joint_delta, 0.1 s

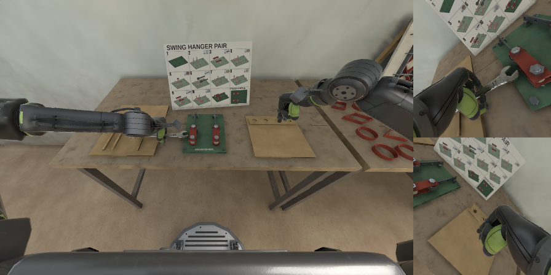R joints 83 69 -69 118 73 -74 35, 470 -270 120, -1 -1 -100, 97 24 -1, 0, tips 21 44 80, 17 47 124, 6 44 75, -10 40 66, -22 38 60. L joints 105 48 -120 123 45 -65 93, 480 178 13, 6 1 -100, -100 -5 -6, 4, tips 18 -33 106, 18 -59 108, 7 -44 63, -10 -41 57, -22 -41 51. Torso joints 328. Base. Head 0 50. Camera 99 -1 463, 64 0 -77, 0 -100 0

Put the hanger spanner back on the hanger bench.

Rt500500500i500501501m500500500r500500500l500500500 L528505507505535494481496t501485492i504516490m500500500r500499499l500500500 B500500500
